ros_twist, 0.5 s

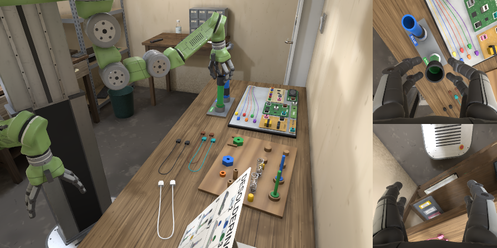R 272 -146 842, 0 0 -100, 9 100 0, 126, tips 18 -74 147, 18 74 147, -18 74 147, -18 -74 147. L 232 688 991, 2 20 -98, 100 -8 0, 51, tips 18 33 147, 18 -34 147, -18 -33 147, -18 34 147. Base. Camera 959 -232 1427, -63 58 -51, 69 72 -3

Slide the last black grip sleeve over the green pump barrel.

right_twist: {linear: {x: 0.000, y: 0.000, z: 0.000}, angular: {x: 0.00, y: 0.00, z: 0.00}}
right_gripper: {position: 0.126}
right_thumb: {thumb_x: 0.000, thumb_y: 0.000, thumb_z: 0.000}
right_index: {index_x: 0.000, index_y: 0.000, index_z: 0.000}
right_middle: {middle_x: 0.000, middle_y: 0.000, middle_z: 0.000}
right_ring: {ring_x: 0.000, ring_y: 0.000, ring_z: 0.000}
left_twist: {linear: {x: -0.001, y: -0.015, z: -0.005}, angular: {x: -0.33, y: -0.02, z: 0.63}}
left_gripper: {position: 0.042}
left_thumb: {thumb_x: 0.000, thumb_y: -0.004, thumb_z: -0.001}
left_index: {index_x: 0.000, index_y: 0.005, index_z: -0.001}
left_middle: {middle_x: 0.000, middle_y: 0.003, middle_z: -0.001}
left_ring: {ring_x: 0.000, ring_y: -0.005, ring_z: -0.001}
cmd_vel: {linear: {x: 0.000, y: 0.000}, angular: {z: 0.000}}
